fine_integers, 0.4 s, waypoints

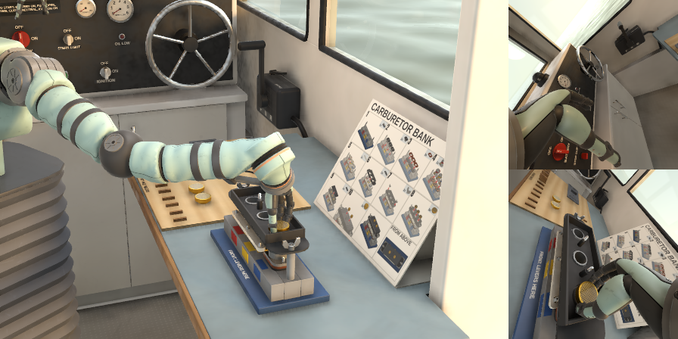R 193 -757 139, -3 -1 -100, 95 30 -3, 35, tips 13 14 104, 18 62 105, 3 61 105. L 440 368 383, 0 0 -100, -100 0 0, 81, tips 13 10 103, 18 -89 104, 3 -89 105. Base. Camera -817 -1516 786, 72 58 -39, 63 -78 0
19299,-75714,13891,-18430,-25235,448,3530,1300,1365,10442,1791,6162,10528,314,6147,10522,44022,36837,38288,-22179,22196,9,8060,1272,1027,10333,1779,-8898,10428,345,-8948,10526,0,0,0

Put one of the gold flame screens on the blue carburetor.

19321,-75728,13530,-18445,-25249,390,2143,1202,2366,10341,1762,5534,10420,329,5754,10426,44007,36859,38288,-22229,22219,-13,8060,1272,1027,10333,1779,-8898,10428,345,-8948,10526,-2,15,1
